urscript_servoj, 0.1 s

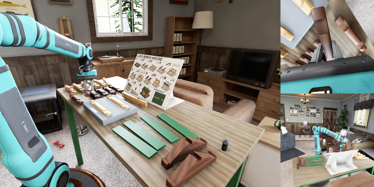R joints -41 -13 120 0 72 -17, 401 300 83, 0 0 -100, -85 53 0, 28. Camera 77 -614 405, 59 72 -37, 77 -64 -2
servoj([-0.7205, -0.2189, 2.0971, 0.0027, 1.2604, -0.2913])
rq_move(190)

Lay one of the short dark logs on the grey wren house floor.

servoj([-0.6725, -0.2412, 2.1056, 0.0027, 1.2745, -0.1468])
rq_move(197)
